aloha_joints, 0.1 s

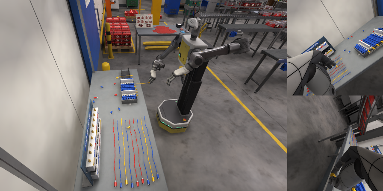R joints 28 20 -60 121 20 -69 -20, 494 75 58, 48 0 -87, -1 100 0, 0, tips 17 40 134, 18 63 135, 7 47 74, -11 38 68. L joints 48 140 -54 132 113 -36 15, 405 539 403, 0 0 -100, -100 0 0, 104, tips 9 10 133, 25 -112 135, 6 -113 135, -11 -113 131. Torso joints 818. Base. Camera 834 1369 1066, -16 -72 -68, -99 16 5
[0.846, 2.443, -0.939, 2.306, 1.980, -0.623, 0.270, 1.00, 0.009, 0.010, 0.133, 0.025, -0.112, 0.135, 0.006, -0.113, 0.135, -0.011, -0.113, 0.131, 0.494, 0.345, -1.045, 2.104, 0.347, -1.207, -0.357, 0.00, 0.017, 0.040, 0.134, 0.018, 0.063, 0.135, 0.007, 0.047, 0.074, -0.011, 0.038, 0.068, 0.818, 0.000, 0.000, 0.000]

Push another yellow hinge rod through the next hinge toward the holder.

[0.845, 2.442, -0.939, 2.305, 1.980, -0.623, 0.270, 1.00, 0.009, 0.010, 0.133, 0.025, -0.112, 0.135, 0.006, -0.113, 0.135, -0.011, -0.113, 0.131, 0.496, 0.343, -1.045, 2.099, 0.340, -1.199, -0.359, 0.00, 0.020, 0.054, 0.129, 0.020, 0.047, 0.130, 0.007, 0.047, 0.074, -0.011, 0.038, 0.068, 0.818, 0.000, 0.000, 0.000]
